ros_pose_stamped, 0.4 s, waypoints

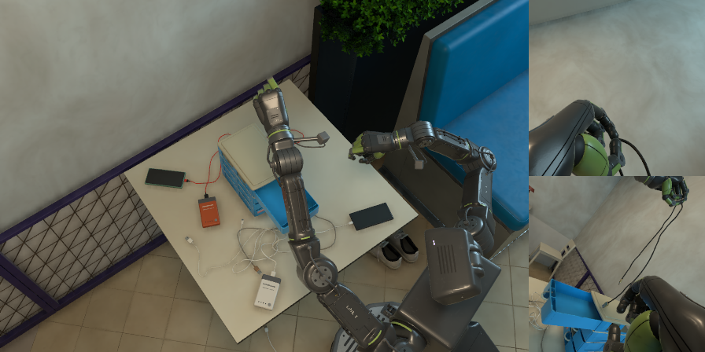R 460 -215 333, 42 40 -81, 59 56 58, 8, tips 18 31 106, 18 64 107, 6 43 74, -10 40 66, -21 39 59. L 670 -62 680, 67 -62 -41, -42 13 -90, 0, tips 18 -45 106, 18 -59 108, 7 -45 63, -10 -43 56, -22 -42 51. Base. Camera 83 658 1812, 33 -38 -86, -78 -63 -2
right_pose: {position: {x: 0.4597, y: -0.2148, z: 0.3334}, orientation: {x: 0.376, y: 0.875, z: 0.280, w: 0.122}}
right_gripper: {position: 0.0082}
right_thumb: {thumb_x: 0.0178, thumb_y: 0.0305, thumb_z: 0.1064}
right_index: {index_x: 0.0176, index_y: 0.0641, index_z: 0.1074}
right_middle: {middle_x: 0.0061, middle_y: 0.0433, middle_z: 0.0737}
right_ring: {ring_x: -0.0100, ring_y: 0.0401, ring_z: 0.0657}
right_little: {little_x: -0.0211, little_y: 0.0393, little_z: 0.0594}
left_pose: {position: {x: 0.6700, y: -0.0619, z: 0.6802}, orientation: {x: -0.407, y: 0.734, z: -0.517, w: 0.169}}
left_gripper: {position: 0.0000}
left_thumb: {thumb_x: 0.0180, thumb_y: -0.0452, thumb_z: 0.1059}
left_index: {index_x: 0.0183, index_y: -0.0588, index_z: 0.1078}
left_middle: {middle_x: 0.0065, middle_y: -0.0448, middle_z: 0.0628}
left_ring: {ring_x: -0.0099, ring_y: -0.0428, ring_z: 0.0558}
left_little: {little_x: -0.0218, little_y: -0.0416, little_z: 0.0507}
base: {forward: 0.0000, left: 0.0000, turn_left: 0.000}

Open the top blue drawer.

right_pose: {position: {x: 0.4597, y: -0.2146, z: 0.3334}, orientation: {x: 0.376, y: 0.875, z: 0.280, w: 0.122}}
right_thumb: {thumb_x: 0.0179, thumb_y: 0.0303, thumb_z: 0.1065}
right_index: {index_x: 0.0176, index_y: 0.0637, index_z: 0.1073}
right_middle: {middle_x: 0.0060, middle_y: 0.0434, middle_z: 0.0739}
right_ring: {ring_x: -0.0100, ring_y: 0.0402, ring_z: 0.0656}
right_little: {little_x: -0.0215, little_y: 0.0392, little_z: 0.0588}
left_pose: {position: {x: 0.6588, y: -0.0528, z: 0.6921}, orientation: {x: -0.407, y: 0.734, z: -0.517, w: 0.169}}
left_gripper: {position: 0.0010}
left_thumb: {thumb_x: 0.0192, thumb_y: -0.0550, thumb_z: 0.0997}
left_index: {index_x: 0.0202, index_y: -0.0489, index_z: 0.1025}
left_middle: {middle_x: 0.0066, middle_y: -0.0446, middle_z: 0.0630}
left_ring: {ring_x: -0.0100, ring_y: -0.0430, ring_z: 0.0558}
left_little: {little_x: -0.0214, little_y: -0.0416, little_z: 0.0506}
base: {forward: -0.0001, left: 0.0002, turn_left: 0.000}
